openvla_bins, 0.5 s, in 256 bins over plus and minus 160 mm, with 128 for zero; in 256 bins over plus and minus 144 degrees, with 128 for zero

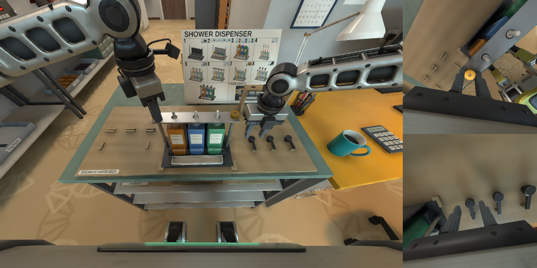R 190 0 482, -1 62 79, 100 -1 2, 42. L -123 -55 363, 0 61 79, 51 68 -53, 23. Base. Head 0 52. Camera 436, 0 -62 -79

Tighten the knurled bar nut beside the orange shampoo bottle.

128 128 128 128 128 128 96 128 128 128 128 105 98 83 128 128 128 128 128
